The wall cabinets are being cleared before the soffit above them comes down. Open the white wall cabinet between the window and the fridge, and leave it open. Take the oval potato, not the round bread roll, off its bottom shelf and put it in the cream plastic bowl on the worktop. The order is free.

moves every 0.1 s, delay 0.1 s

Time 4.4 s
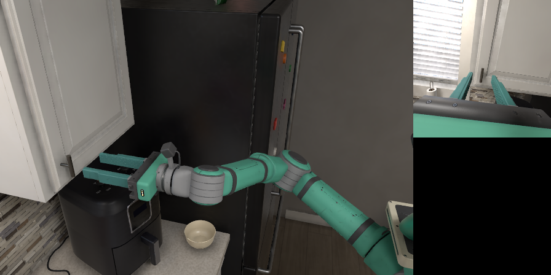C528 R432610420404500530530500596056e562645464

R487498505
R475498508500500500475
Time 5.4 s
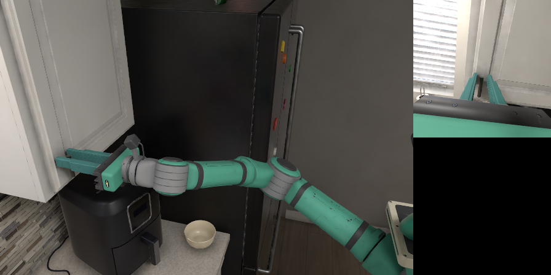C528 R411609427404500530530500596030e553646456

R500499500500500500470
Re501496500
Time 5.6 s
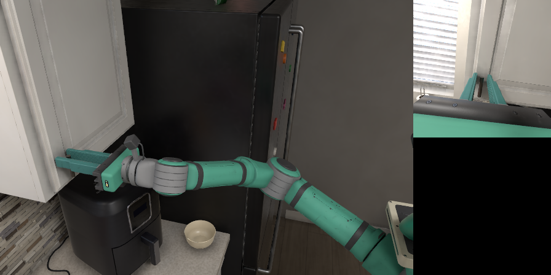C528 R411609427404500530530500596029e553646456

hold
hold
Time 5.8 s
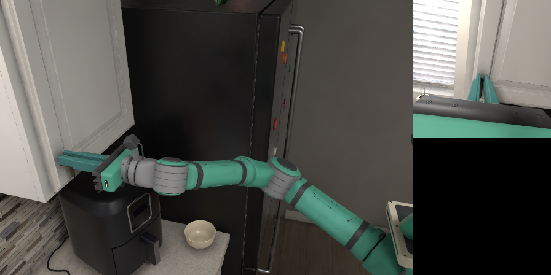C528 R411609426404500530530500596011e553645456

hold
hold
R508500499500499500500
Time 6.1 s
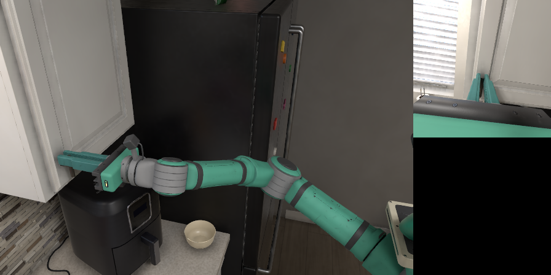C528 R411609426404500530530500596011e553645456

R518500497500498500500
R528500496500497500500
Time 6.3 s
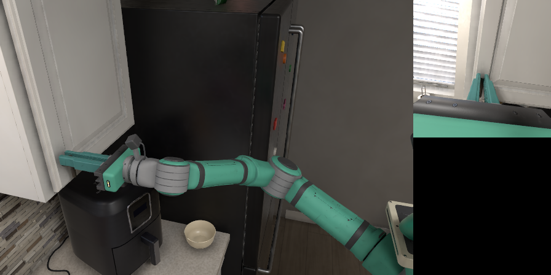C528 R416609425404500527527500596011e555646459

R535500496500497500500
R543500497500496500500e530501525
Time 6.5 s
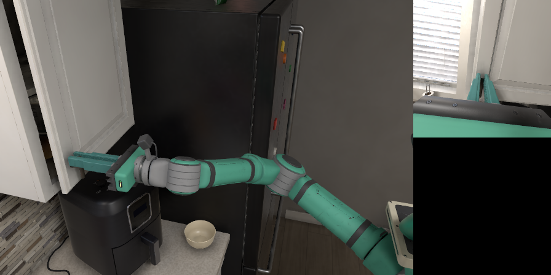C528 R424609424403500524524500597011e560646463

R549500499500495500500e536501527
R551500503500495500500e539503527
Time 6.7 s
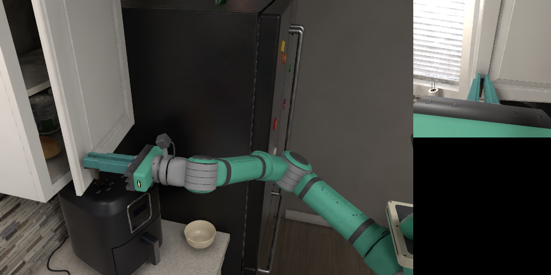C528 R435609424402500520520500598011e568647469

R551500506500496500500e541504525
R551500509500497500500e543505524
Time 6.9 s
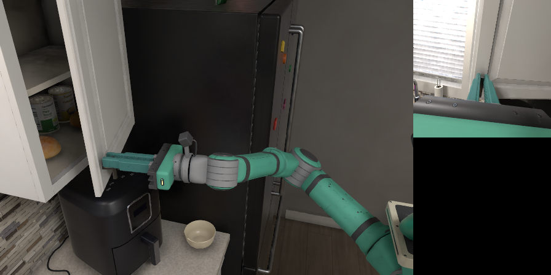C528 R447609425401500516516500599011e577648475

R550500512500497500500e544506522
R549500516500497500500e547508521
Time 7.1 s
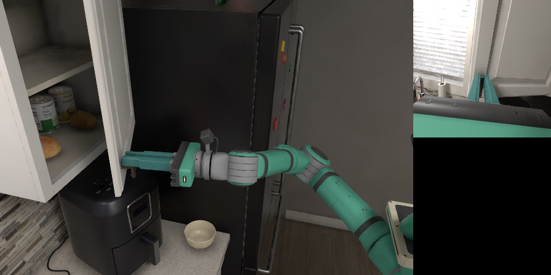C528 R458609427401500513513500599011e587649480

R549500519500498500500e549509519
R548500522500499500500e550509516
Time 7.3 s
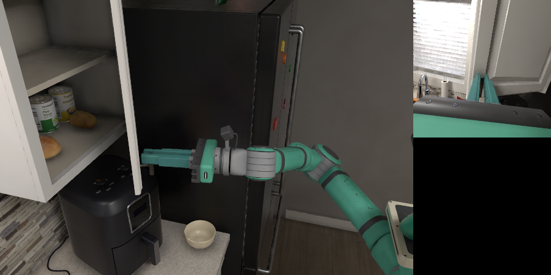C528 R469609430401500511511500599011e598651484

R546500525500499500500e551511514
R544500528e552512511
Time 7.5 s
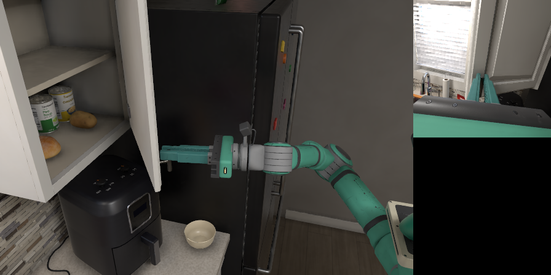C528 R479609435400500509509500600011e609653487

R543500531e553513508
R541500534e552514505
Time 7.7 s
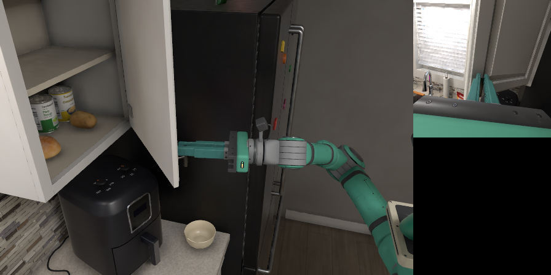C528 R486609440400500509509500600011e621656489

R539500536e551515502
R537500539500502500500e550515500
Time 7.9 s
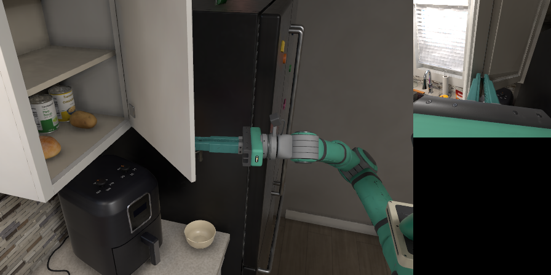C528 R495609447400500509509500600011e632659490

R535500541500503500500e547515497
R533500544500504500500e543515495
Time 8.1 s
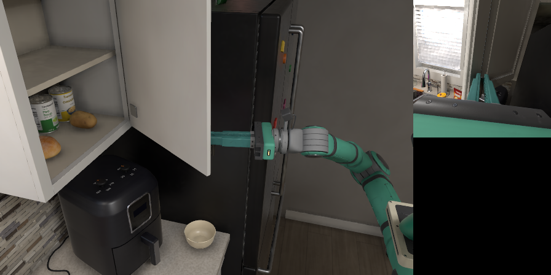C528 R503609455401500510510500599011e643663489

R530500545500504500500e540515494
R528500547500505500500e535514493
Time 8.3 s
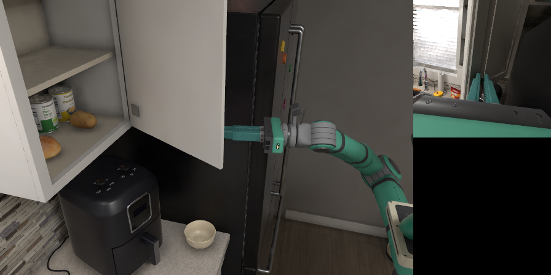C528 R510609464401500512512500599011e652666488

R525500548500505500500e530513493
R523500551500505500500e526512493
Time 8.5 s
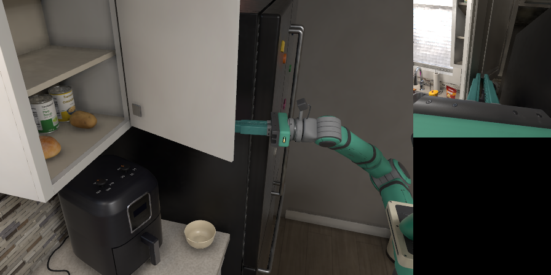C528 R516609474401500516516500599011e659669486

R520500551500505500500e521511493
R517500551500505500500e515510495
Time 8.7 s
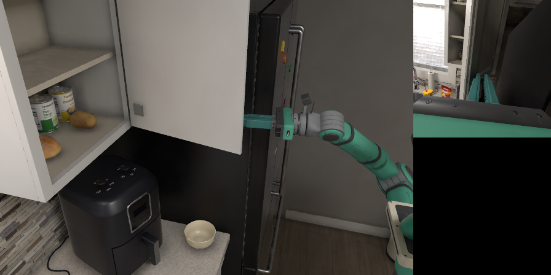C528 R521609485402500519519500598011e664671485

R514500547500505500500e510507496
R509500537500504500500e506504498
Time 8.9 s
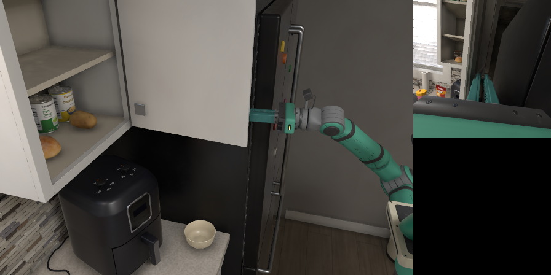C528 R524609498403500522522500597011e666673484

R505500524500503500510e503503499
R502500511500502500508e502501499
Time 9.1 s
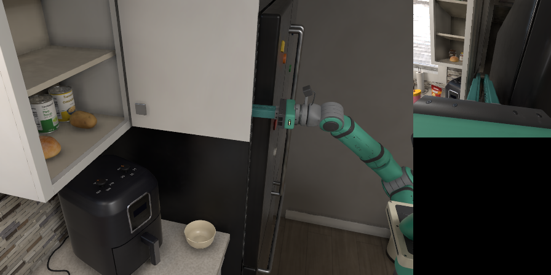C528 R525609501403500523523500597018e666673484

hold
hold
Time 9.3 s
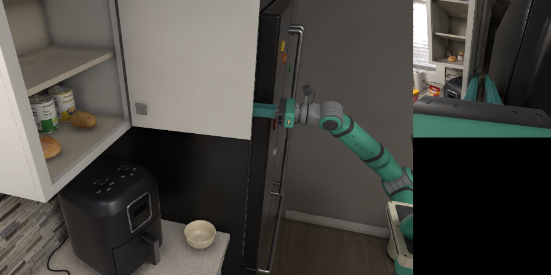C528 R525609502403500524524500597019e667673484

hold
hold
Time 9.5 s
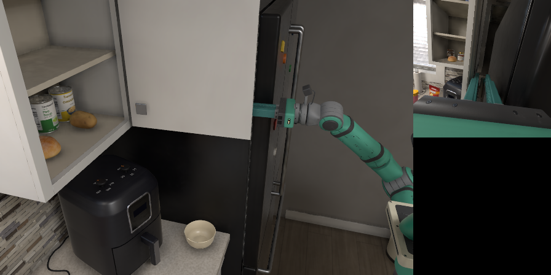C528 R525609502403500524524500597019e667673484

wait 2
R513500496
R526500493
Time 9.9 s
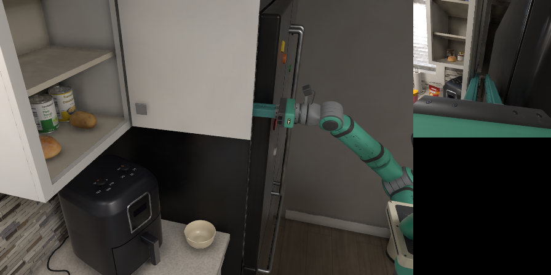C528 R526609502403500524524500597019e668674483

R538499490
R541500484
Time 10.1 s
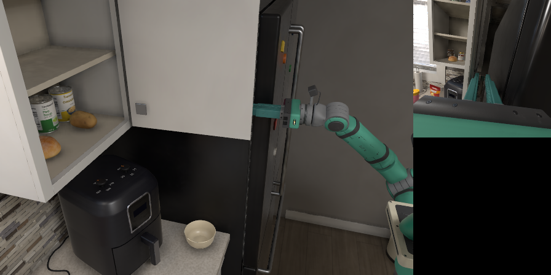C528 R533609500403500525525500597019e675675480

R533500472500501499500
R515501461499501497500
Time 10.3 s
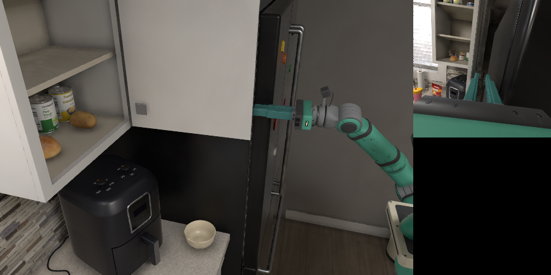C528 R542609496403500525525500597019e681676477

R496501454499502496500
R481502453499502495500
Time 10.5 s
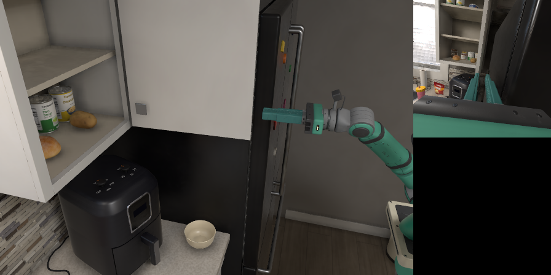C528 R544609486404503526526500596019e684670475

R474501453499502495500
R473501454498502496500
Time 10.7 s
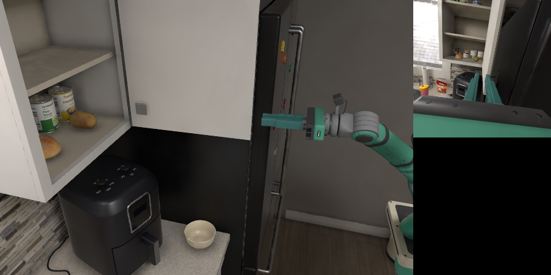C528 R539610476404507528528500596019e681661476

R470501457498502496500
R465502461499502496540
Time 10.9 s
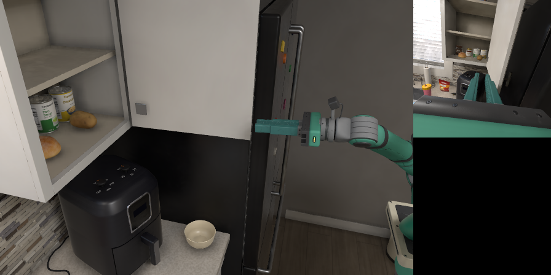C528 R533610466405510530530500595019e675651478

R459502468499502496540
R454502476499503497540
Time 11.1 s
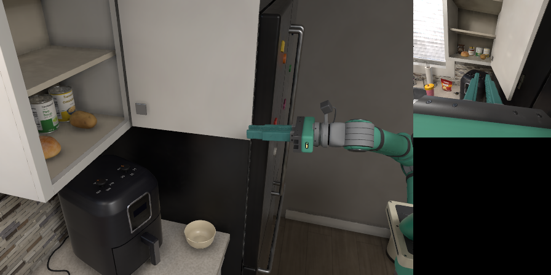C528 R522610456406514532532500595055e665640479

R450502488500503498539
R449502498500502499500
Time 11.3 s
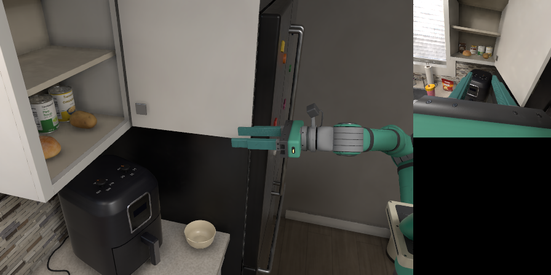C528 R514611453407515533534500594076e653632480

R449502509e450493507
R450502516500502501500e445513512
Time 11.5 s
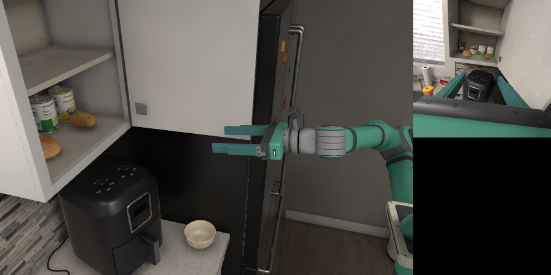C528 R503611454408516535535500594094e642630481

R451502522e447518512
R451503524501501501500
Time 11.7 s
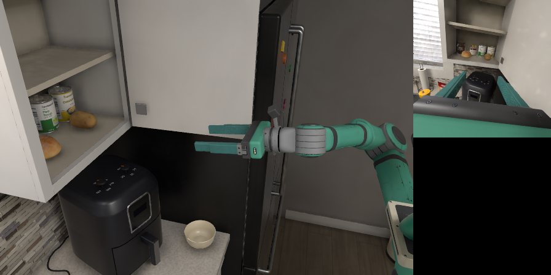C528 R489612459408515536536500593094e630634483

R453502525501501501500
R453502525500502501500
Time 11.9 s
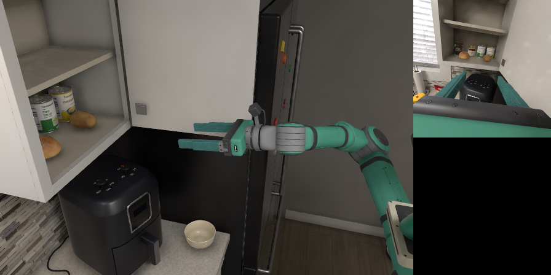C528 R478612464408515537537500593094e622635484

R453502526501502501500
R452502525501501502500
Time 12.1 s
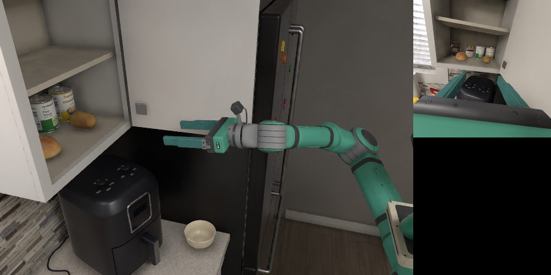C528 R470612468409515538538500592094e613636483

R453502526500501502500e464507496
R453502526500502501500e464504493
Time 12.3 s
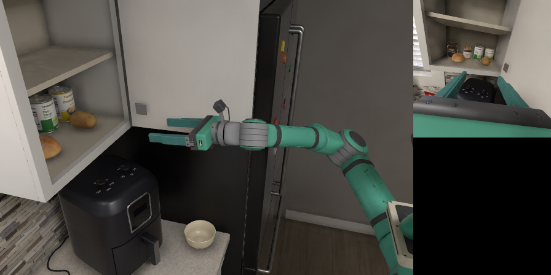C528 R460613473409513539539500592094e605638482

R453502526501502501500e463505492
R452502525501501502500e462507490
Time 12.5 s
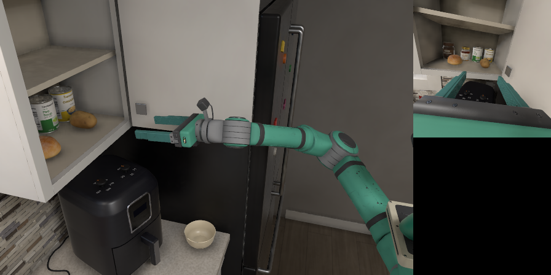C528 R449613479409513540540500592094e597638480

R453502526501501502500
R453502525
